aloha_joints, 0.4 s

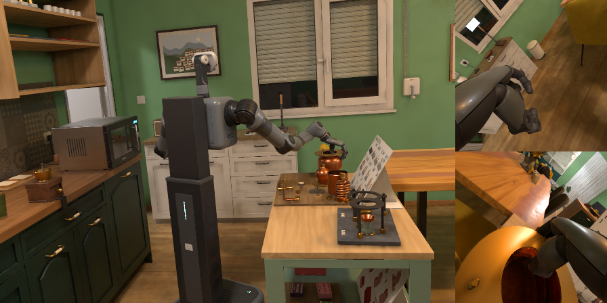R joints 38 24 -11 56 -12 -79 76, 694 -448 897, 4 -10 -99, 39 -91 11, 14, tips 17 33 122, 25 63 122, 6 63 124, -13 57 119. L joints 10 37 10 126 39 -97 13, 522 350 1056, 0 0 -100, -100 9 0, 17, tips 17 -23 108, 26 -69 109, 6 -44 75, -13 -40 67. Torso joints 700. Base. Camera -1621 -1286 1464, 80 56 -20, 56 -83 -8
[0.179, 0.653, 0.169, 2.200, 0.685, -1.692, 0.232, 0.17, 0.017, -0.023, 0.108, 0.026, -0.069, 0.109, 0.006, -0.044, 0.075, -0.013, -0.040, 0.067, 0.665, 0.425, -0.191, 0.980, -0.213, -1.377, 1.326, 0.14, 0.017, 0.033, 0.122, 0.025, 0.063, 0.122, 0.006, 0.063, 0.124, -0.013, 0.057, 0.119, 0.700, 0.000, 0.000, 0.000]

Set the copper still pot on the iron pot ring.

[0.173, 0.652, 0.175, 2.205, 0.687, -1.692, 0.230, 0.18, 0.017, -0.023, 0.108, 0.026, -0.069, 0.109, 0.006, -0.044, 0.075, -0.013, -0.040, 0.066, 0.663, 0.443, -0.151, 1.077, -0.193, -1.463, 1.264, 0.00, 0.022, 0.067, 0.105, 0.024, 0.050, 0.119, 0.006, 0.047, 0.116, -0.014, 0.056, 0.119, 0.700, 0.000, 0.000, 0.000]
